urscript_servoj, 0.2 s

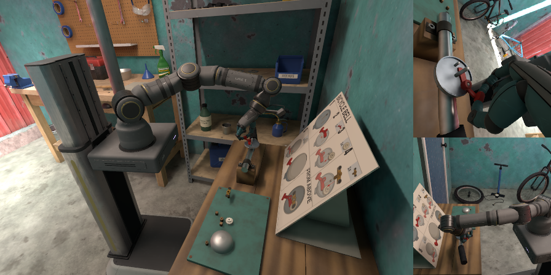R joints -38 72 -64 57 32 110 127, 489 29 85, -10 4 -99, -80 -59 6, 5, tips 14 26 91, 16 50 92, 6 38 52. Torso joints 542. Base. Camera 479 -676 506, -16 85 -50, 99 15 -7
servoj([-0.6623, 1.2481, -1.1250, 0.9972, 0.5656, 1.9230, 2.2173])
rq_move(238)
set_thumb([0.014, 0.026, 0.091])
set_index([0.016, 0.050, 0.092])
set_middle([0.006, 0.038, 0.052])
set_torso([0.542])
set_base([0.000, 0.000, 0.0000])

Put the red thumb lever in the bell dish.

servoj([-0.6607, 1.2491, -1.1248, 0.9948, 0.5661, 1.9237, 2.2170])
rq_move(255)
set_thumb([0.015, 0.029, 0.090])
set_index([0.016, 0.046, 0.090])
